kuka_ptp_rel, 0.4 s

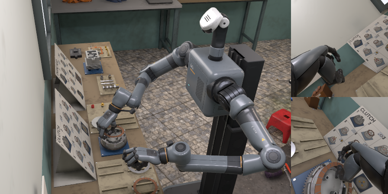R joints 37 36 -53 109 26 -67 41, 569 -13 87, 4 2 -100, 88 47 4, 4, tips 16 30 107, 25 58 109, 6 44 67, -13 42 60. L joints -25 65 -4 125 -26 -15 84, 527 307 198, 65 -13 -75, -74 13 -66, 13, tips 17 -26 108, 26 -67 109, 6 -44 75, -13 -40 67. Torso joints 709. Base. Camera 731 1221 1154, -23 -80 -55, -97 25 4

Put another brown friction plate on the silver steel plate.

R: PTP_REL {A1 -2.66, A2 -1.01, A3 -1.28, A4 -1.37, A5 -6.05, A6 3.27, A7 2.50}
R: GRIP(0.6)
L: GRIP(12.6)
